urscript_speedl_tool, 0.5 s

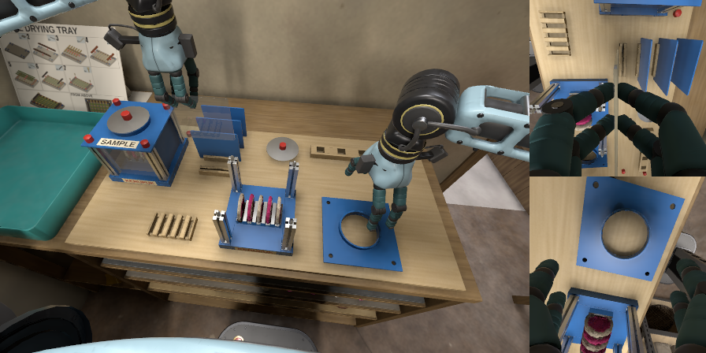R 210 416 255, 2 100 0, 13 0 -99, 112, tips 19 -64 131, 19 64 131, -19 64 131, -19 -64 131. L -159 294 401, 1 100 7, 11 -7 99, 0, tips 19 5 131, 19 -8 131, -19 -8 130, -19 5 130. Base. Head 7 54. Camera 1458, 0 81 59, 100 0 0

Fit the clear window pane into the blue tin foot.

speedl(in_tool([0.028, 0.015, 0.174, 0.00, -0.03, 0.28]), a=5) # right
rq_move(0) # right
set_thumb([0.000, 0.000, 0.000]) # right
set_index([0.000, 0.000, 0.000]) # right
set_middle([0.000, 0.000, 0.000]) # right
set_ring([0.000, 0.000, 0.000]) # right
speedl(in_tool([-0.161, -0.198, -0.100, 0.07, -0.01, 0.01]), a=5) # left
rq_move(255) # left
set_thumb([0.000, 0.000, 0.000]) # left
set_index([0.000, 0.000, 0.000]) # left
set_middle([0.000, 0.000, 0.000]) # left
set_ring([0.000, 0.000, 0.000]) # left
set_base([0.000, 0.000, 0.000])
set_head([0.00, 0.00])
